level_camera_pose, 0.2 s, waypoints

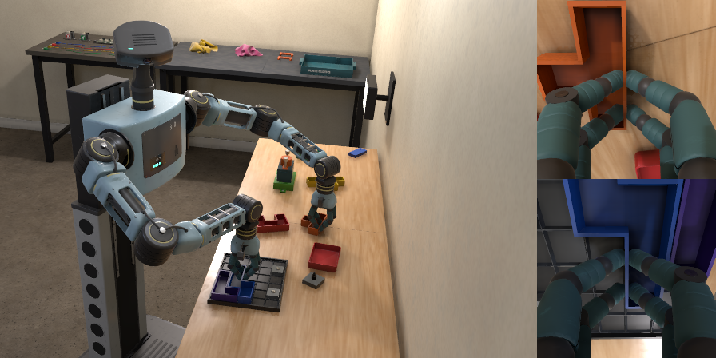R -22 1004 1378, -1 100 -1, -99 -1 12, 0, tips 19 -7 131, 19 8 130, -19 8 131, -19 -7 131. L 236 1007 1680, 0 100 0, 92 0 -39, 0, tips 19 5 130, 19 -8 130, -19 -7 130, -19 5 130. Base. Camera 1034, 2 45 89, 100 -5 0
R495751595499600499401499512000t500500500i500500500m500500500r500500500 L559752670500600500592500461000t500500500i500500500m500500500r500500500 B500500500

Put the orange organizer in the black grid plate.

R495749595500600499401500512006t500495500i500505500m500505500r500495500 L559750670500600500593500463000t500476484i500536473m500536472r500466472
